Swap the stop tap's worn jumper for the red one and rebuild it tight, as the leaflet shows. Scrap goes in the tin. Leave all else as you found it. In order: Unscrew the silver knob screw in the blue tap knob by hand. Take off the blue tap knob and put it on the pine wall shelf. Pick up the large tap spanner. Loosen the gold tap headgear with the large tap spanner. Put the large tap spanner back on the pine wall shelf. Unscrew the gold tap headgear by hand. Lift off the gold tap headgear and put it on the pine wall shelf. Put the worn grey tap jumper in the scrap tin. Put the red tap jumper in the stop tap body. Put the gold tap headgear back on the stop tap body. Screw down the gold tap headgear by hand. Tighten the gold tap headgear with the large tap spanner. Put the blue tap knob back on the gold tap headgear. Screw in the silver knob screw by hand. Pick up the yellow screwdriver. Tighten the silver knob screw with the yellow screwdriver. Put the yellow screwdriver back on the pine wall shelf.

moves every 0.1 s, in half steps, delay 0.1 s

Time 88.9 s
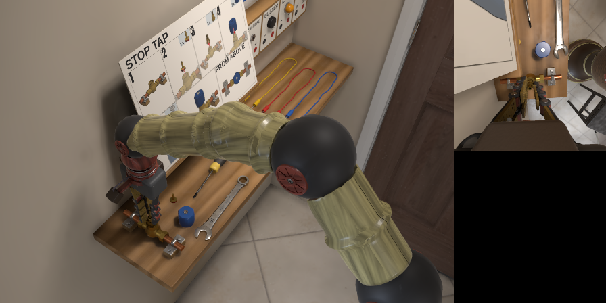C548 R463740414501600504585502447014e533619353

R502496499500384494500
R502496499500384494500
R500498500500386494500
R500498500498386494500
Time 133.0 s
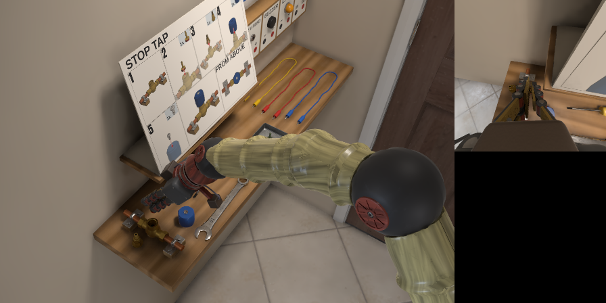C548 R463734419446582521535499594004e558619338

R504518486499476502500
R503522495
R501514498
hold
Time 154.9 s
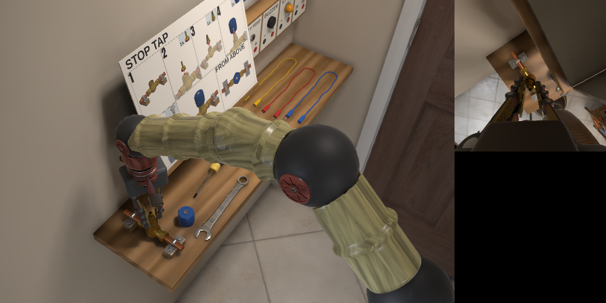C548 R463740414501600504585497553023e535622351

R502496499499394496500
R500496500499394496500
R499496498501394496500
R501498498501394496500
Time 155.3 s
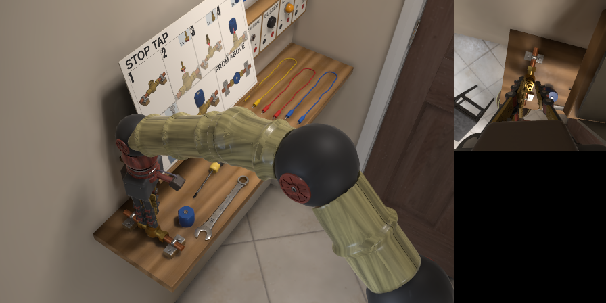C548 R463740414500600504515496599023e534622352

R501498498501394496500
R502496499498394494500
R502496499498394494500
R502498499499400496488
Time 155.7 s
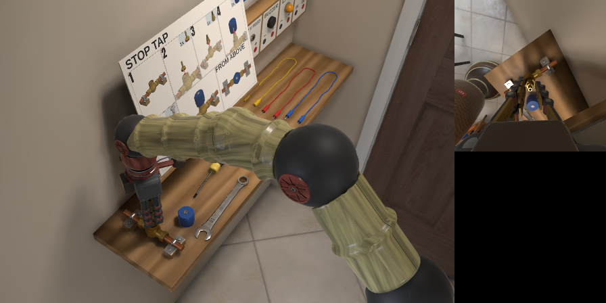C548 R462739414501600504442498582023e534622352

R501498498499436498500
R501496498500476500500
hold
hold
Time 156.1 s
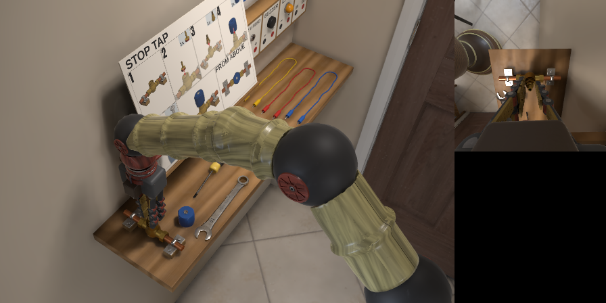C548 R462740414501600504416499554023e534622352

hold
hold
hold
R502498499500506500500
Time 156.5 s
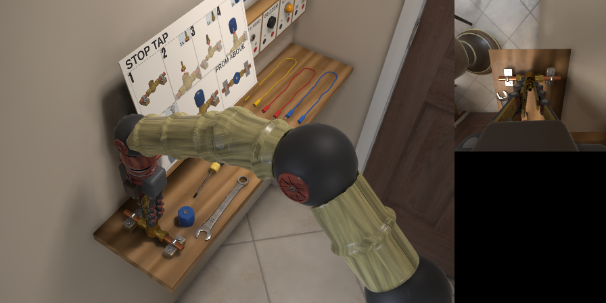C548 R462740414501600504416499554014e534622352

R502498499501542502496
R502498499501582504500
R502498499501602504500
R502498499501606504500
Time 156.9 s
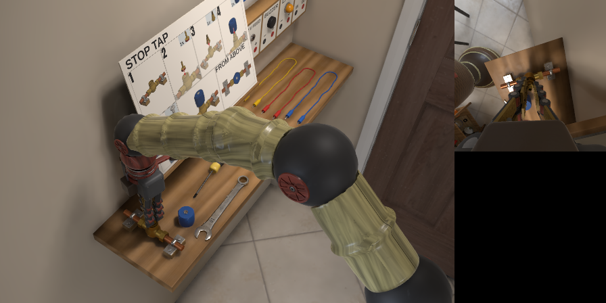C548 R462740414501600504443497582014e534622352

R502498499502606506500
R502498499502606506500
R502498499502606506500
R501498498501606504500
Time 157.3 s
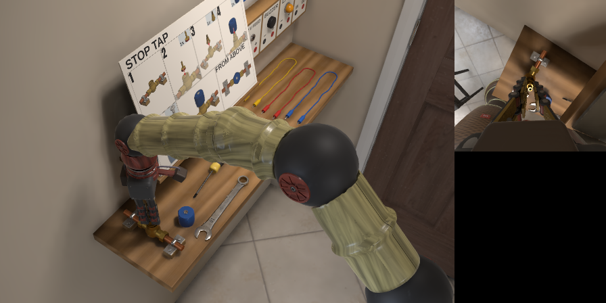C548 R463740414501600504525496597014e534622352

R501498498501606504500
R501498498502606506500
R501498498502608506500
R501498498502608506500
